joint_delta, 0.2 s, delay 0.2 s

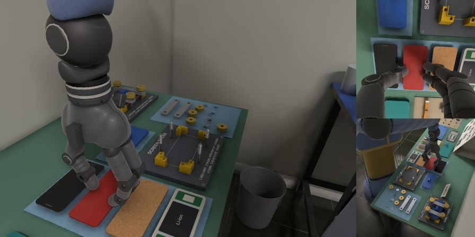R joints 110 -13 -102 112 -67 12 -5, 438 298 836, 0 0 -100, -77 -63 0, 36, tips 0 -30 176, 15 29 178, -15 29 178. Torso joints 562. Camera 114 341 1157, 75 -44 -50, -49 -87 4

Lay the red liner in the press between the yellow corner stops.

R524534526524486527497485t500517494i500487496m500486496
